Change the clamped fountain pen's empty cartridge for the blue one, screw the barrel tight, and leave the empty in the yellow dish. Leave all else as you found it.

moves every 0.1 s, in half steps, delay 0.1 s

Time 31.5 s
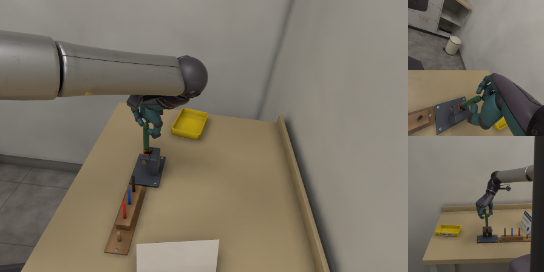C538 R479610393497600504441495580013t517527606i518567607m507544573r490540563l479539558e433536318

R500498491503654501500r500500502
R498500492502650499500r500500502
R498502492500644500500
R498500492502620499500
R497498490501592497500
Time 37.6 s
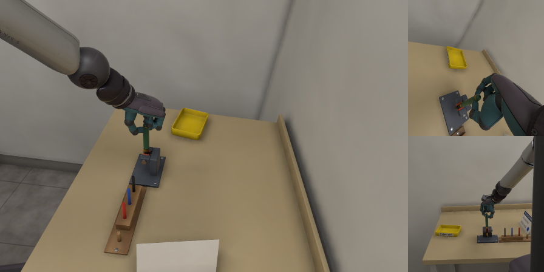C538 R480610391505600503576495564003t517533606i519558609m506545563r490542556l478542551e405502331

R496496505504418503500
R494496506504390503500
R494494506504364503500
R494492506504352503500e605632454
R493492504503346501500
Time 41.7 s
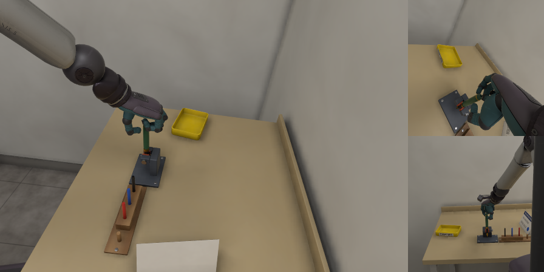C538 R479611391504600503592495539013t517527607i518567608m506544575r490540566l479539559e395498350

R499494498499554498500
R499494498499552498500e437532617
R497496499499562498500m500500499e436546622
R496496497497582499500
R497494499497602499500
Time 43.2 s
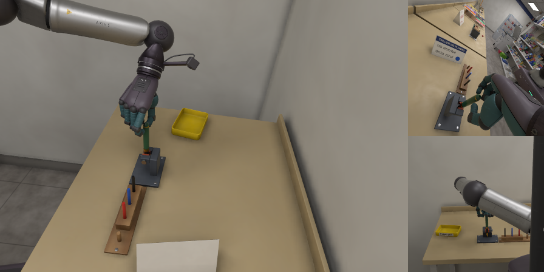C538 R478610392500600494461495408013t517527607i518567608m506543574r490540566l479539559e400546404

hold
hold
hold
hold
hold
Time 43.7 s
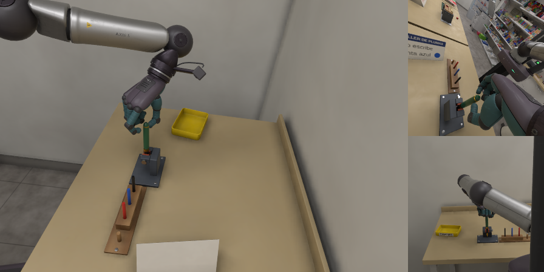C538 R477610392497600494437494423013t517527607i518567608m506543574r490540566l479539559e409549399

R499498498503498501500t500504500i500497500
R499498498503496501500t500505500i500495500
Ri500495500
R498498496500496500500i500495500
R498498496500490500500t500497500i501495500
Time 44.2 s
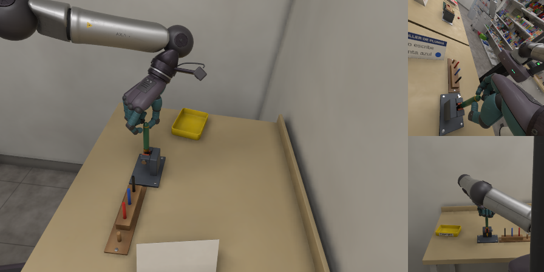C538 R477610392496600496438494422007t517531607i518563608m506543574r490540566l479539559e409549399

R498498496500478500500i501495500
R497500495500438500500i501495500
R497498495499396498500t500500499i500499500
R497496495499364498500t500504498i500497498r500500499
R499496494499350498500t501509496i501493495m500500497r500500497l501500498e351424535
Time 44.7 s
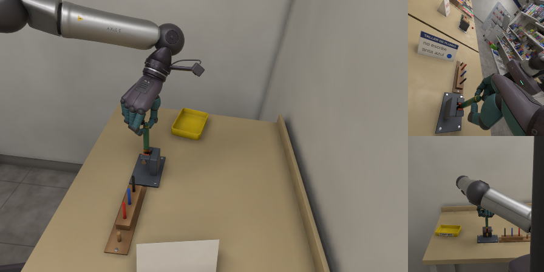C538 R477610392498600495463495407007t517528607i519558608m506543574r490540566l479539559e400546403

R501496493499346498500t501513495i502488493l501500497
R502496495499346498500t502512495i503488492m500500497r500500497
R503496496499346498500t502513494i503486492m500500497r500500497l501500497
R503498496499348498500m500500497r500500497
R502498499498362496500i503485491m500500497r500500497l500500498
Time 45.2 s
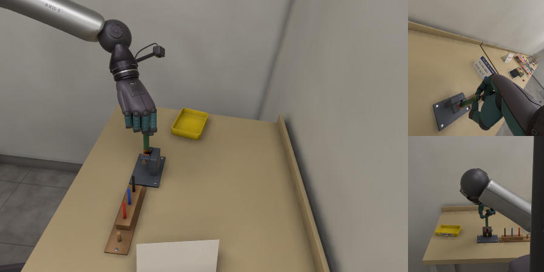C538 R478610391503600497565496424003t518533606i518558608m506543570r490540562l479539556e375526404

R502500499500378496500m500500497r500500497l500500498
R501500502501394497500
R501500502501412497500t500512494m500500497r500501497l500501498e571428356
R499500503501430497500
R498500501501440497500
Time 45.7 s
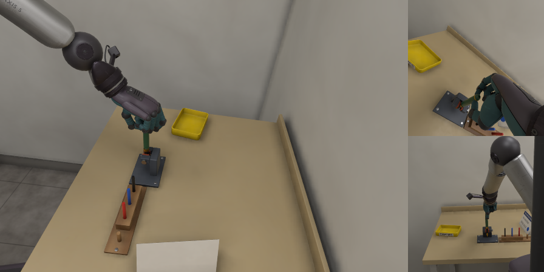C538 R479610391505600500600495502002t519533606i519558608m506543566r491540558l479539553e382503376

R500500500500446500500m500501498r499501499l500501499
R501500497501448502500e569488369
R502502499501448502500
R500500500503446501500m500501499r500502499l500501499e567512365
R500500500503442501500
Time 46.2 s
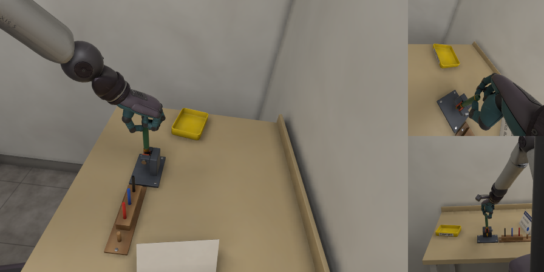C538 R479610392505600502591495542003t518533606i519558608m506544563r490542557l478541552e395498350

R500500500503440501500e563532374
R500500500503440501500
R500500500503434501500
R499500503504408503500
R499500503504380503500e594610387
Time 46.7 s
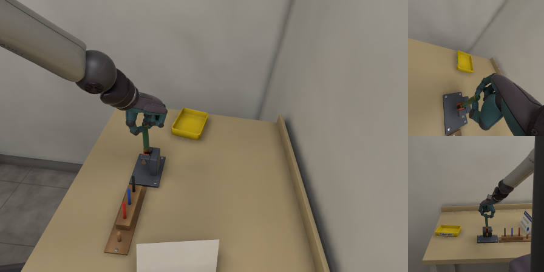C538 R479610392504600503565495576003t517533606i519558609m506545562r490543556l478542551e407504326

R501498502504358503500
R500496500504350503500
R498496501504348503500
R496496500502348504500
R495498498499346503500
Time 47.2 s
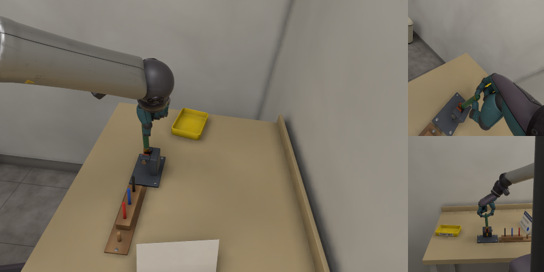C538 R479609393500600505474495596003t517533606i519558609m506545562r490543556l478542551e427527312

R494498497499350503500
R492498497499364503500
R491498496497382504500
R493498495497400504500e508536613
R494496494497432504500e499518584
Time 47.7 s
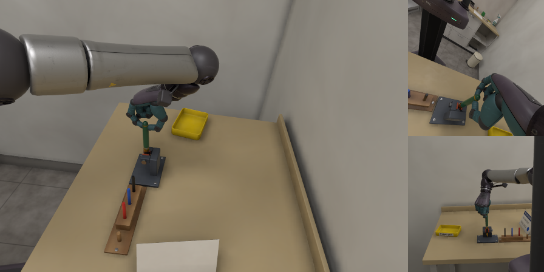C538 R478609393496600503404495528003t517533607i519558609m506545562r490543556l478542551e439545335

hold
hold
hold
hold
R496498497498504501500
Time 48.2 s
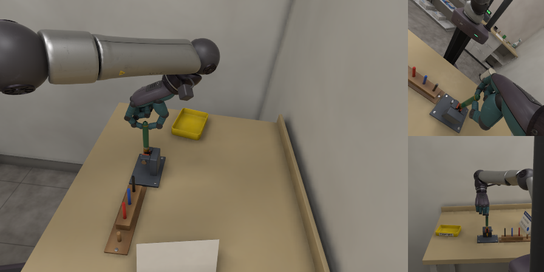C538 R478609393494600500400494498003t517533607i519558609m506545562r490543556l478542551e439547345

R496488497498518501500t502510494i502487493
R496476497500536500500t502509495i501489494
R498458496500556500500t502508495i502490494
R498446496502568499500t501507496i502491495
R498436496500578500500t500506496
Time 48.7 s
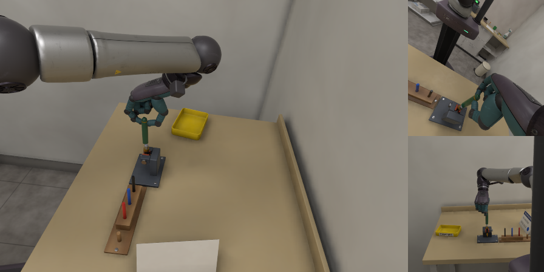C538 R478605393494600501402494520003t519533607i519558609m506545562r490543556l478542551e438544341

R497432495500586500500i501492495
R497430486503594501500
R496436475503600501500i501492496
R495456453503604501500t500505497
R492480434502608499500
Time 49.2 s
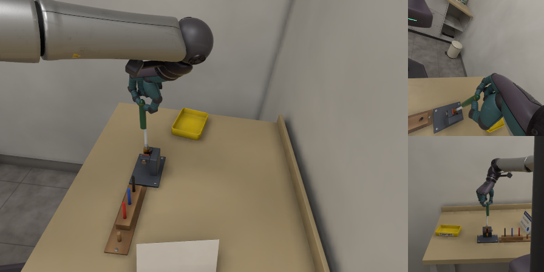C538 R477591391496600504434494575003t518533606i519558609m506545562r490543556l478542551e430528324

R491500419500610500500
R491510414500612500500i501493496
R493514413502614499500
R493514413502614499500
R491514414500614500500
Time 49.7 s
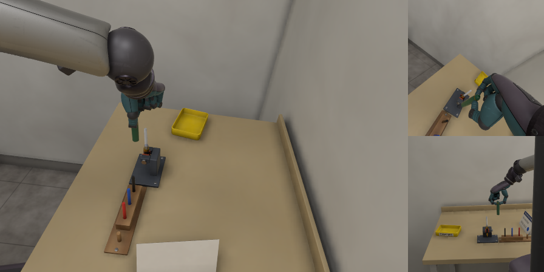C538 R476592375500600506509494599003t518533606i518558609m506545562r490543556l478542551e408509307

R491514414500612500500
R492514416499608498500
R494514415499604498500
R494514415499598498500
R493514418497594499500
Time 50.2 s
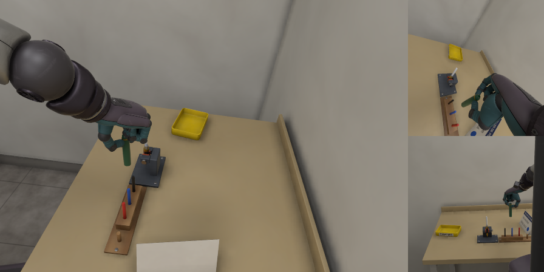C538 R475595357504600504577494563003t518533606i518558609m506545562r490543556l478542551e386495313

R492516421497584499500
R493518427499576498500
R494528433499566498500
R495540439499558498500
R496552450497544499500
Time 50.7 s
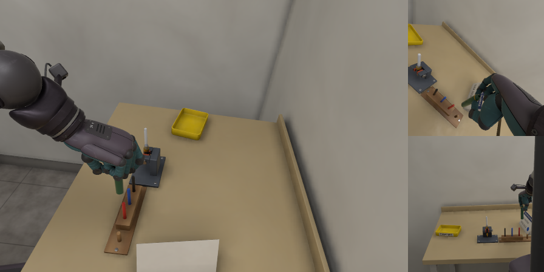C538 R474600341506600502599494510003t518533606i518558609m506545562r490543556l478542551e379490329

R497562461
R498568474
R498568483e558520490
R498562492500500500500e555520493
R497554499
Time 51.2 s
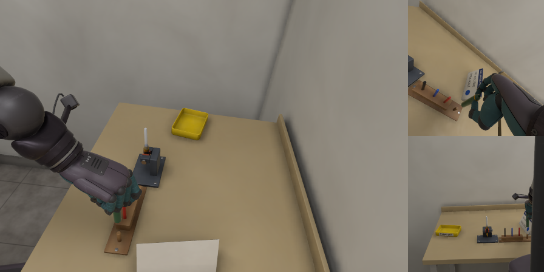C538 R474613335506600499600494495003t518533606i518558609m506545562r490543556l478542551e388493335

R497544499
R497532499
R497520499
Rt499505496
hold
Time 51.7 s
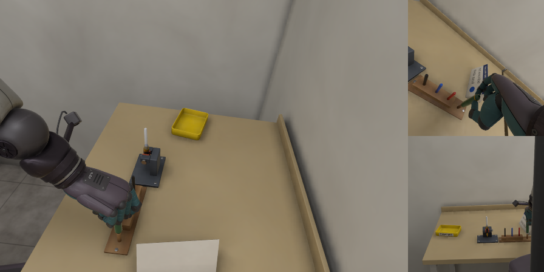C538 R474621335506600500600494495003t518533606i518558609m506545562r490543556l478542551e396496335

hold
hold
hold
hold
hold
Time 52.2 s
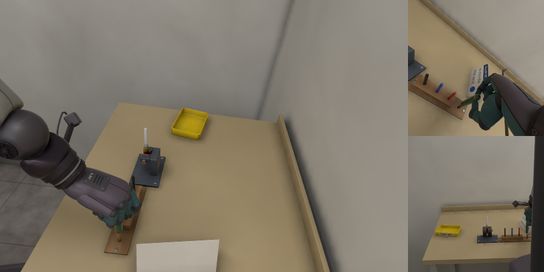C538 R474621335506600500600494495003t518534606i518558609m506545562r490543556l478542551e396497335

hold
hold
R499500498
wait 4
R498502496
R497508495
R497512495
R497514495
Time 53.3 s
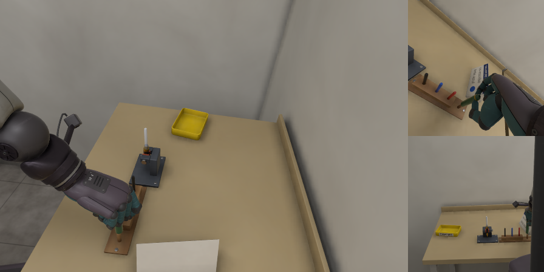C538 R474622334506600500600494495003t518534606i518558609m506545562r490543556l478542551e397497335

R496514497
R496514497
R497514499
R499514498
R499514498
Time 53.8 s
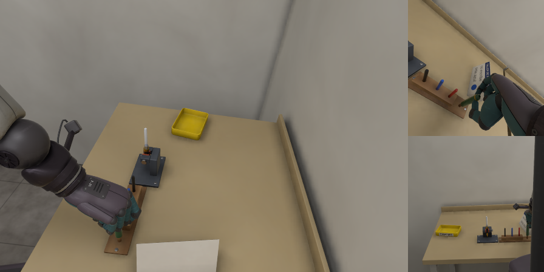C538 R473626334506600500600494495003t518534606i518558609m506545562r490543556l478542551e400499334

R499514498
R497514499
R498512501
R498514501
R498514501t499504497
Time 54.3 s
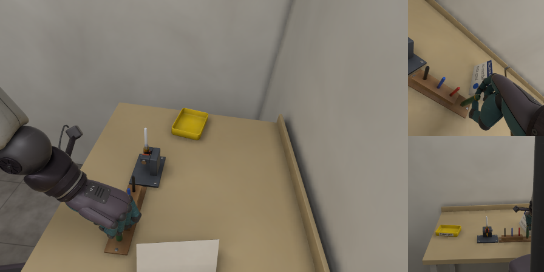C538 R473629334506600500600494495003t518534606i518558609m506545562r490543556l478542551e403500334

R499514498
R499512498
hold
R497504499
R497498499
hold
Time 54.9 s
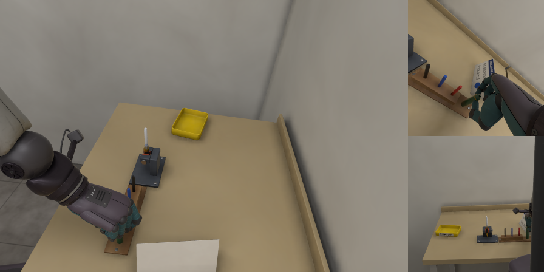C538 R474631334506600500600494495003t517534606i518558609m506545562r490543556l478542551e405502334

hold
hold
hold
hold
Rt500502499i501495498
R499496498t500501500i500499500
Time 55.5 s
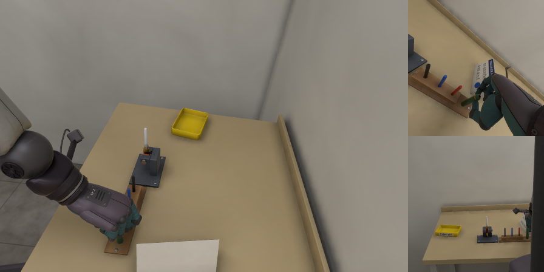C538 R473631334506600500600494495003t517534606i518558609m506545562r490543556l478542551e404501334

Rt500498500i500502500
R497494499t500496501i500504500
R497478499t500492501i499509499m500499502r500499502l500499501
R498454501t500492502m500498507r500498504l500499504
R499422507t500498499i499504499m500499508r500496505l500499503
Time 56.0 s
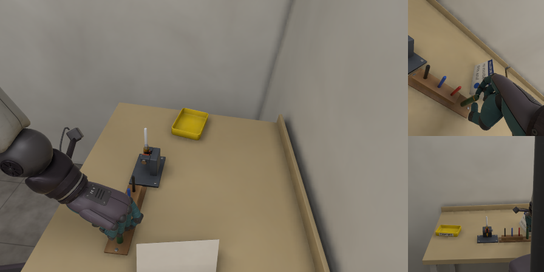C538 R473629334506600500600494495012t517528607i518565609m506545563r490543557l478541551e403501334

R500402521t500501499m500499507r500498506l501498505
R503406544m500500505r500500504l500500503
R504422568m500500504r500501503l500500503
R507446587r500500502l500500502
R508462600r500500502
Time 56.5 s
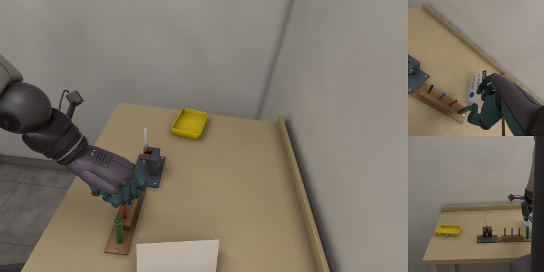C538 R474611342506600500600494495013t517527606i517567608m506543573r490541564l478540557e389494341

R510474608501500497500r500500502l501500501
R509478620l501500501
R509480629
R509478633
R510480635l500499501
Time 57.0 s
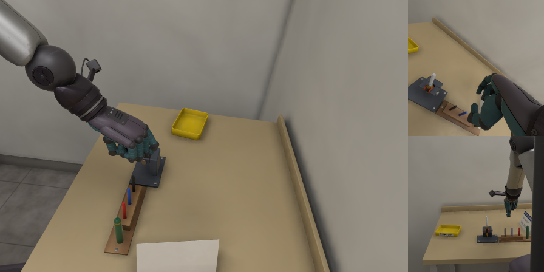C538 R477606366507600500600493494013t517527606i517567608m506543574r490541566l479540559e381496362

R510490630499500498500
R508504618
R505530583
R502550546
R499558516
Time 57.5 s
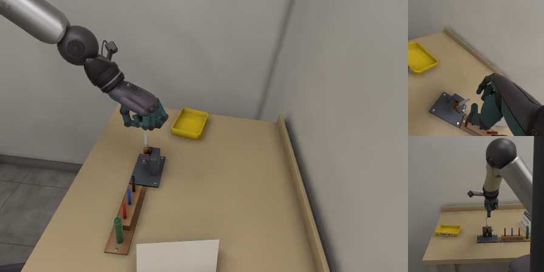C538 R479607390507600499600493494013t517527606i517567608m506543574r490540566l479539560e375505383

R499550503
R499530498
hold
R497502499
hold
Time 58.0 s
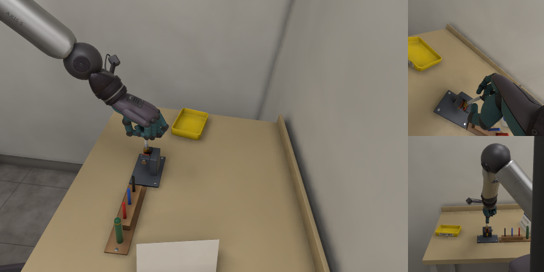C538 R479615391507600499600493494013t517527606i517567608m506543574r490540566l479539560e379509387

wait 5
Rt501505500i501495500
hold
R496498497t500504500i500495500
Rt500502500i500495500
Ri501495500
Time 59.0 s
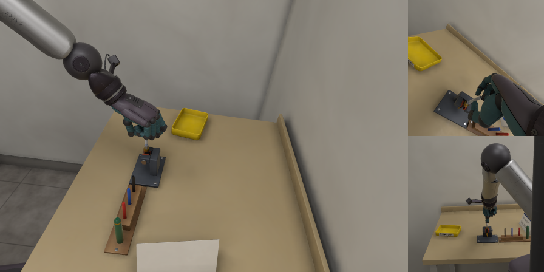C538 R479615391507600499600493494006t518532606i518562608m506543574r490540566l479539560e379509387

Rt500501500i501495500
R499500498t500503500i501495500
Rt500503500i500495500
Rt500504500i500495500
Rt500503500i500500499
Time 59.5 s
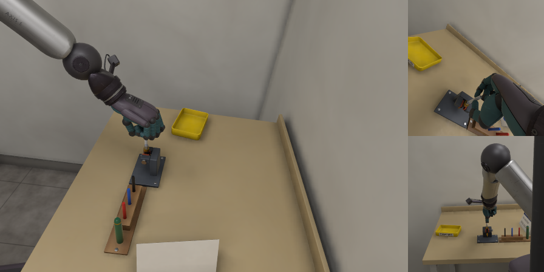C538 R479615391507600500600493494000t518535607i519555609m506543574r490540566l479539560e379509387

Rt500503498i501495497
Rt502513491i503486490m500500498r500500498l500501498
Rt503521484i505478483m500500497r500500497l501500497
Rt504523483i506476481m500500497l501501497
R497494499t503521486i505478484m500500497r500500497l501501497
R497492499t502517489i504482487m500500497r500500497
R496490497t502513492i503485491m500500497l500500498
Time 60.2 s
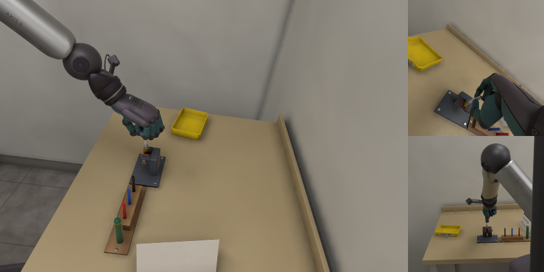C538 R479615391507600499600493494000t518537606i519554608m506544571r490540563l479540556e379509387

R496488497t502515490i504484488m500500497r500500497l500500498
R496486497t502518488i504481486m500500497l500500498
R499484498t503520486i505479483m500500497r500501497l500501498
R499482498t504522484i506477481m500500497l500501498
R499478498t504524481i506475477m500500497r500501498
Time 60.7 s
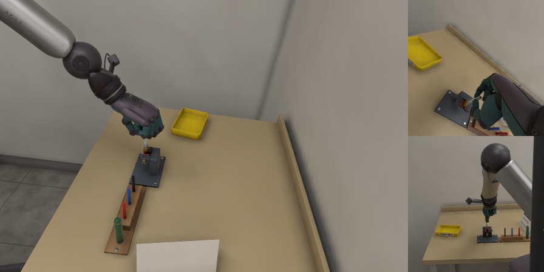C538 R478615391507600499600493495000t518537607i519554609m506544566r490541559l479540553e378509387

R499472498m500501498
R499466498t504527479i507473475r499501499l500501499
R499458498m500501499r499501499
R496466497
R501478497t503523484i506475479r500501499
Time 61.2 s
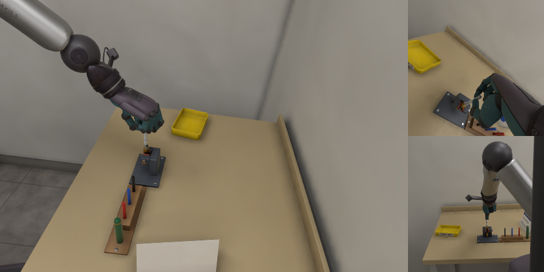C538 R478610391508600499600492495000t518538607i519554610m506545563r490542557l478542551e376507386

Rt502519488i505479483m500501498r500501498l500501499
Rt502515491i504482487
Rt502513492i504484488m500500499r500501499l500500499
Rm500500501l500499500
hold
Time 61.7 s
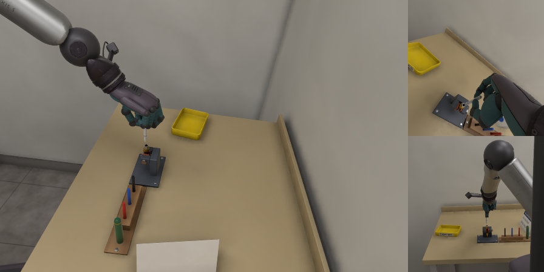C538 R479608391507600500600493495000t518537607i519554610m506546561r490543555l478543550e375506385

hold
R510496519499498498500t501511495i503487491r500500501
R522492545495494498500t500509496i502488492
R539490579486484499500t500507497i502490494l501500501
R551490604475474500500t500506497i501491494
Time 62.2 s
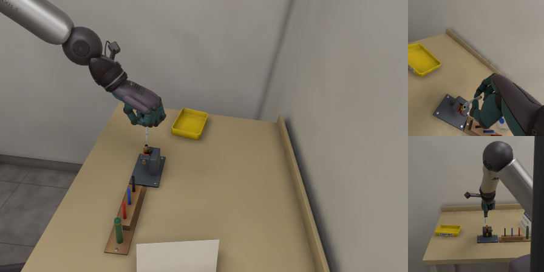C538 R480607394508600499600492496000t518536607i519553609m506546562r490543555l477542550e376508387

R559494620463462499500t501506497i499492495
R561498628456456494500t502506497i500493495m500499501
R559504629451450489500
R557510630449446484500t502507497
R557514630447444481500i501492495
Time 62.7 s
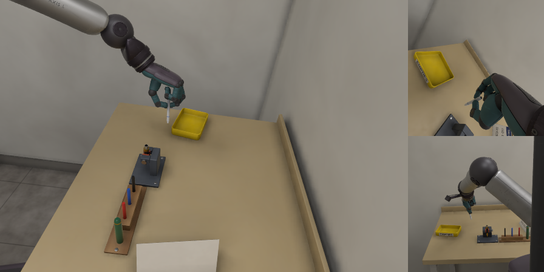C538 R493606418513596476597493523000t517535607i519553609m507545563r490543556l478542551e381522399

R556520628449442477500t502508497
R555534620454444472500t502508496
R550552612459446470500
R537578587464452469500
R524596562472458472500
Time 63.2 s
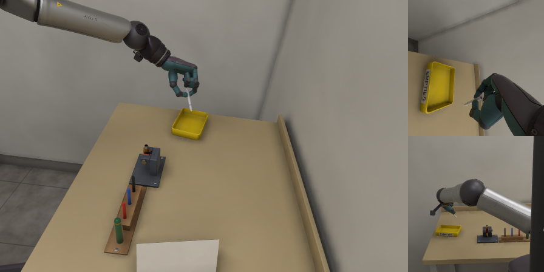C538 R506612444542578454578494562000t517535607i519553609m507545563r490543556l478542551e389544408

R511592535482470478500
R504572516491482487500
R500540504
R499518498
hold
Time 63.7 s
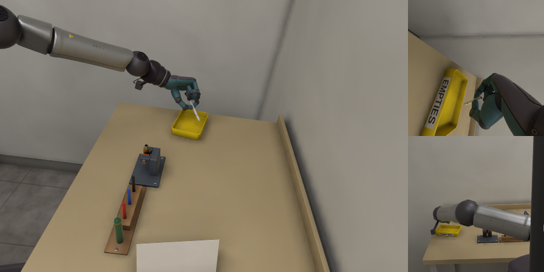C538 R510628452562564454563494577000t518535607i519553609m507545563r490543556l478542551e389563414

hold
hold
hold
R498512496
R495526496
R494538497
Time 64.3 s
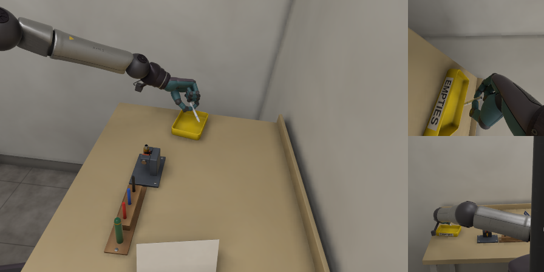C538 R510629452562564455563494577000t518535607i519553609m507545563r490543556l478542551e389563414

R493538499
R493534499
R492524502
R494514501
hold
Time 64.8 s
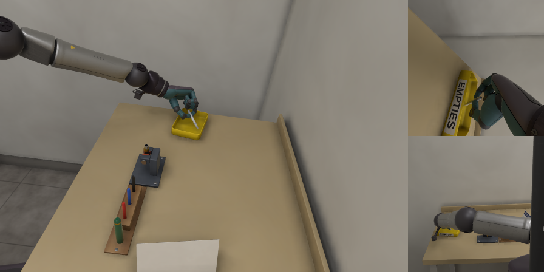C538 R509637452562564454563494577000t518535607i519553609m506545563r490543556l478542551e388569415

hold
hold
Rt501506497i501494496
Rt500502499i500498499
Rt500499500i500501500
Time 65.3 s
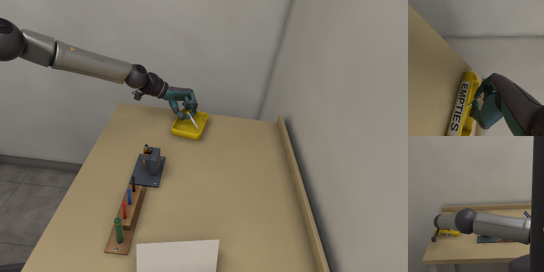C538 R509638453562564454563494577000t518535607i519553609m507545563r490543556l478542551e388570415

R499496498t500497500i500503500
R498474496t500494501i499505500
R498448496t500489500i499514498m500499505r500498503l500498504
R494414489504504503500t500493500i499511499m500498507r500499503l500499503
R492392480506510508500t500499499i500507499m500498508r500498506l501498506
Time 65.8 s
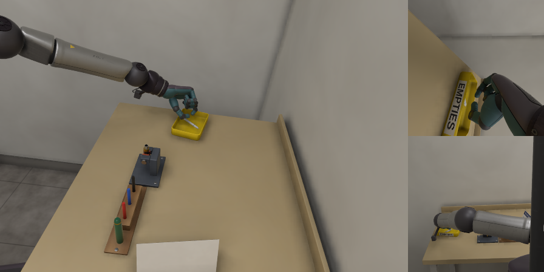C538 R509634453562564455563494577008t518529608i518559609m506544564r490543557l478541552e388567415

R484388452511518512500i500501500m500500506r500499503l501500503
R475402423516522517500i500499500m500501504l500500503
R467434395521528518500m500501503r500500502l500500502
R462460380525532521500r500500503e477402469
R457482371527536522500r500500502
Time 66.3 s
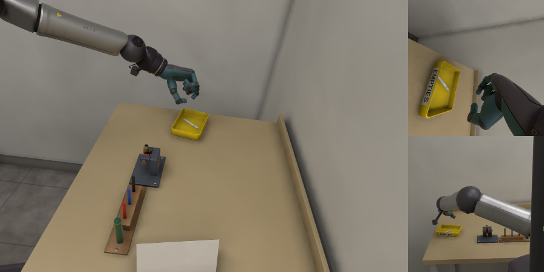C538 R505615442551573454572493569012t518528607i518566608m506543573r490541562l478540557e385544410

R457490367530538523500r500500502l501500501
R459494366534540521500r500500502
R458496364535540520500
R458496364538540516500r500499501l500499501
R456496365537540514500
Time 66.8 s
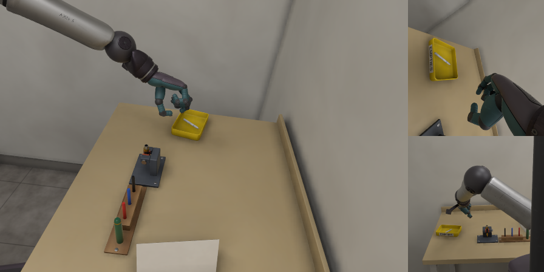C538 R496613415527589462589493545012t518528607i518566608m506544574r490541565l479540559e383526401

R455496363538540512500
R455498363537540510500
R455498363535538506500
R453498364534534505500
R453498364530530502500
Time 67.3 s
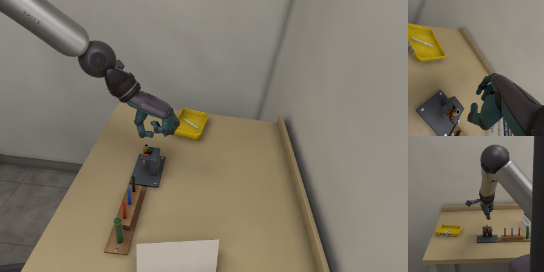C538 R486613388511598483598492516012t518528607i518566608m506544574r490540566l479539560e384510385

R454504366528526501500
R456524374521520500500
R461546392513514500500
R472566425
R483576459
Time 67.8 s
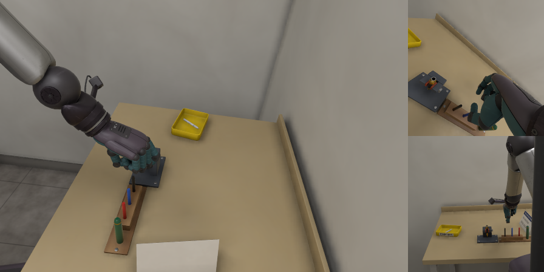C538 R477617362508600499600492496012t518528607i518566608m506544574r490540566l479539560e390499362

R492570481
R496558493
R498536496
hold
hold
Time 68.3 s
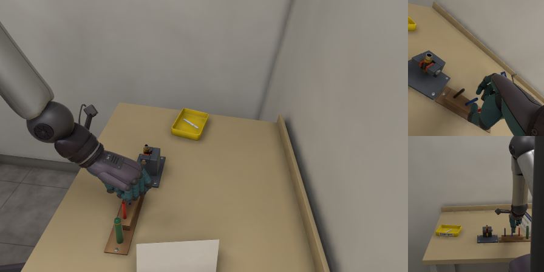C538 R475631357508600500600492495012t518528607i518566608m506544574r490540566l479539560e401504360

hold
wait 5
R499502498t500505500i500495500
R499504498
Ri501495500
Rt500502500i501495500
